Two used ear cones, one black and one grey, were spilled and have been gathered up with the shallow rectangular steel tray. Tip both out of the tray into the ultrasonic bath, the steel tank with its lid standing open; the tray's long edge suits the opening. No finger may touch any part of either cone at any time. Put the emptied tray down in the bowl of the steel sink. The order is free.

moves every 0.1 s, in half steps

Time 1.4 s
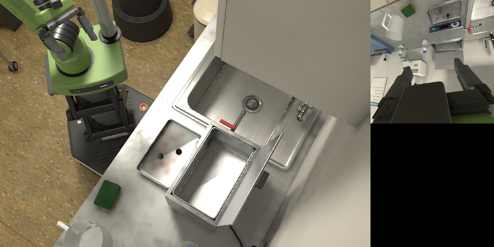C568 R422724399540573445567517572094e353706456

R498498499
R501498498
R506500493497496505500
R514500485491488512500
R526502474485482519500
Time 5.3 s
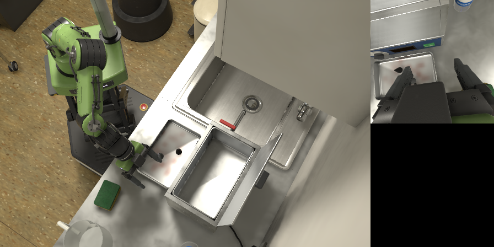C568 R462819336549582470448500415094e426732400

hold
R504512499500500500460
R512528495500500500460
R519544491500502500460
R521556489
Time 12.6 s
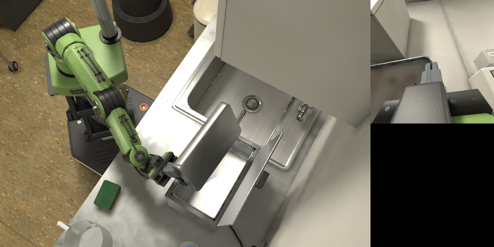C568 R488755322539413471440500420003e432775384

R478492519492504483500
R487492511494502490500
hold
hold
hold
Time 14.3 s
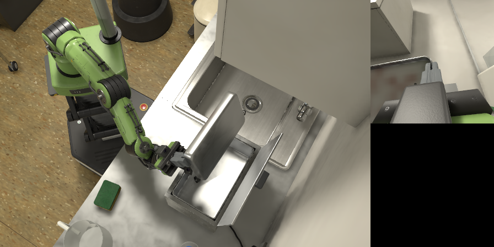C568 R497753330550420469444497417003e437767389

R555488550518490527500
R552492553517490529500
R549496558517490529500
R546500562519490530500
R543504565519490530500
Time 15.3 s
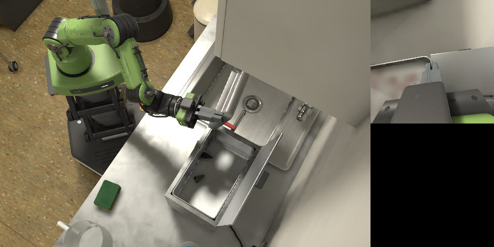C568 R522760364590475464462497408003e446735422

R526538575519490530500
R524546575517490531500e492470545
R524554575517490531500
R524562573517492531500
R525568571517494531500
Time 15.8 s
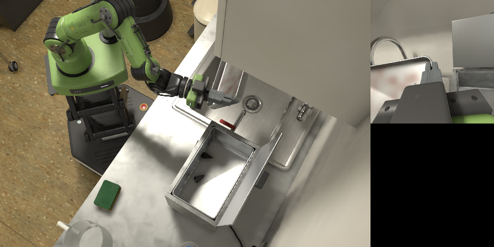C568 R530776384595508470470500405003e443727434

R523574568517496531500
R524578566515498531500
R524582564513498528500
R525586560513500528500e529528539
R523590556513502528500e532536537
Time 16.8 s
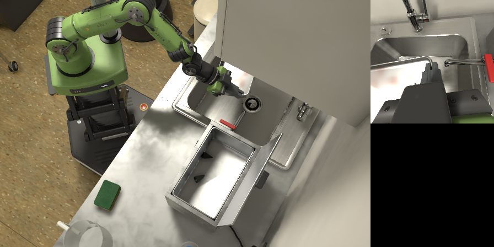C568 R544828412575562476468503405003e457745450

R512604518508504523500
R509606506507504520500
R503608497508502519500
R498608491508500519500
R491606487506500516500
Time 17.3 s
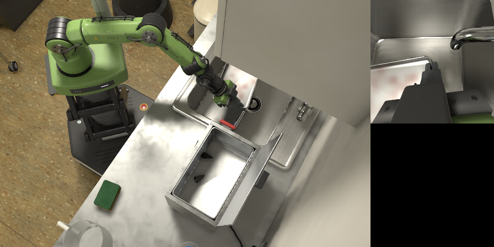C568 R546858412560576478464501407003e465767445

R487604488505500512500
R486592492504500509500
R485580496502498507500
R488560497503498503500
R490544497504500501500
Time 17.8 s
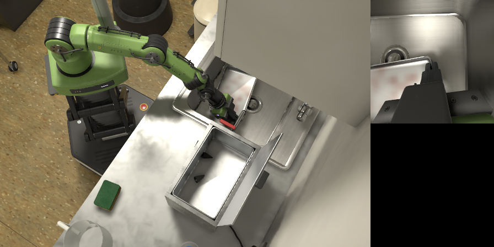C568 R543881410555581479464500407003e465789439

R494528500
R493520502502500501500
R495508503
hold
hold
R498498501498500499527
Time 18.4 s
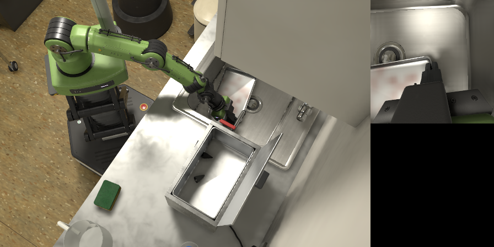C568 R543885410554582480464501407003e464795438

hold
hold
hold
hold
hold
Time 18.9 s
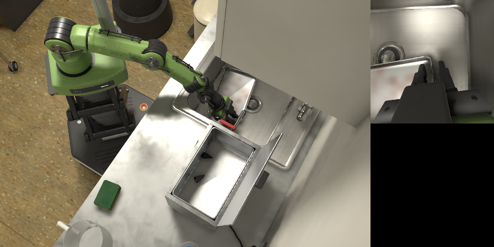C568 R543885410554582479464500407030e464795438

R498488501
R498472501
R499448502e507454512
R500426500e507434514
R500410500500500500540e505422514
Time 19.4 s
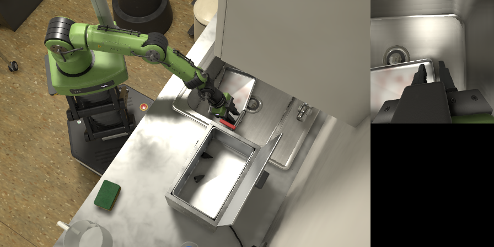C568 R543876410554581479464500407030e465785440

R498402499
R496394501
R489396503
R483400508
R472412511
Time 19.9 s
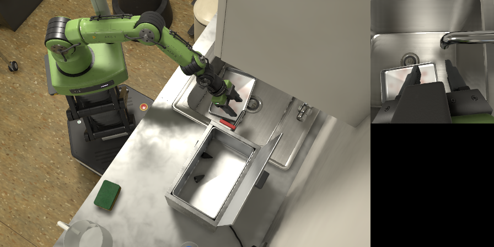C568 R541849410554581479464500407064e463760444

R468430512
R470450513
R477470508
hold
hold
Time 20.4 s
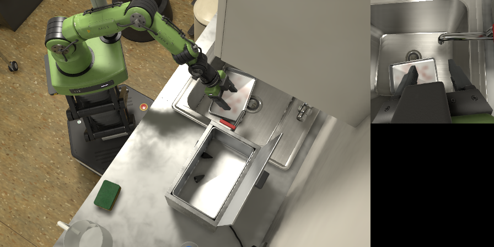C568 R535838412554582479464500407070e459748447

hold
hold
hold
R498496499
hold
hold
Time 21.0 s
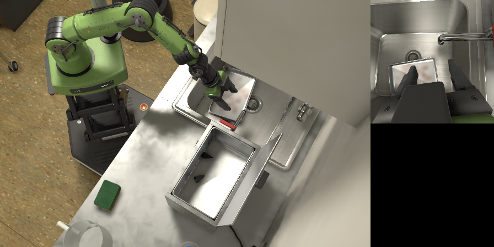C568 R535838412554582479464500407070e459748447

hold
hold
hold
hold
hold
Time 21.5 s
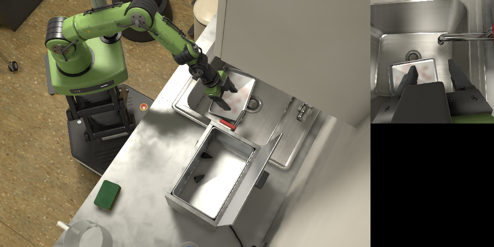C568 R535838412554582479464500407070e459748447

hold
hold
hold
hold
hold
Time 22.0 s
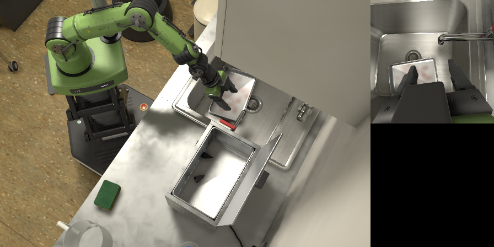C568 R535838412554582479464500407070e459748447

done
